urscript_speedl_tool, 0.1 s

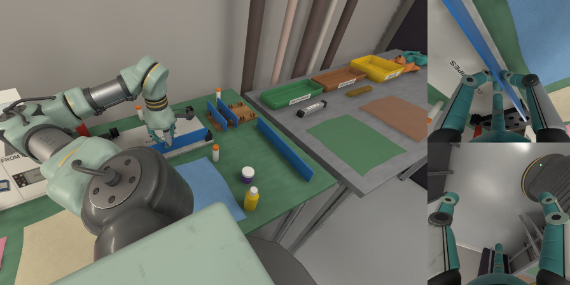R 466 275 -442, 0 100 0, -47 0 88, 142, tips 0 -82 147, 71 41 147, -71 41 147. L -159 464 460, -1 100 -1, 50 -1 -87, 0, tips 0 10 146, 6 -5 144, -4 -5 145. Base. Head 62 45. Camera 525, 0 71 71, 100 0 0

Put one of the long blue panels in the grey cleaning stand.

speedl(in_tool([0.000, 0.000, 0.000, 0.00, 0.00, 0.00]), a=5) # right
rq_move(0) # right
set_thumb([0.000, 0.000, 0.000]) # right
set_index([0.000, 0.000, 0.000]) # right
set_middle([0.000, 0.000, 0.000]) # right
speedl(in_tool([0.003, 0.000, 0.014, 0.00, 0.00, 0.00]), a=5) # left
rq_move(195) # left
set_thumb([0.000, 0.000, 0.000]) # left
set_index([0.000, 0.000, 0.000]) # left
set_middle([0.000, 0.000, 0.000]) # left
set_base([0.000, 0.000, 0.00])
set_head([0.00, 0.00])
